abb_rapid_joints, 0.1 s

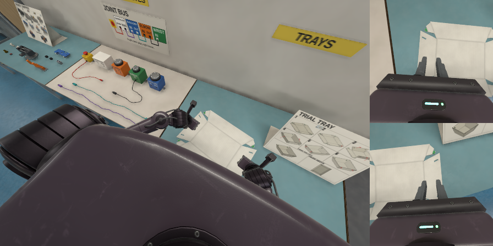R joints 2 60 -65 129 28 -69 -118, 353 -198 182, 53 -11 -84, -21 -98 0, 24. L joints -13 35 -24 120 -19 -59 -132, 430 149 184, 54 -12 -84, -22 -98 0, 24. Torso joints 945. Base. Head 29 63. Camera 108 30 816, 40 22 -89, 48 -88 0
T_ROB_R: MoveAbsJ [2.4,59.8,-65.4,129.1,28.4,-69.2,-117.7], vmax, fine, tool0;
T_ROB_R: g_MoveTo 24.1;
T_ROB_L: MoveAbsJ [-12.7,35.0,-23.9,120.0,-19.3,-59.1,-131.9], vmax, fine, tool0;
T_ROB_L: g_MoveTo 23.9;
Set_torso [944.7];
Set_base [0.0,0.0,0.0];
Set_head [28.7,62.7];

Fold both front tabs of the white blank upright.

T_ROB_R: MoveAbsJ [2.3,59.7,-65.1,129.2,28.1,-69.4,-117.6], vmax, fine, tool0;
T_ROB_L: MoveAbsJ [-12.5,34.7,-23.6,120.0,-19.8,-59.4,-131.8], vmax, fine, tool0;
Set_torso [937.0];
Set_base [-0.1,0.0,0.0];
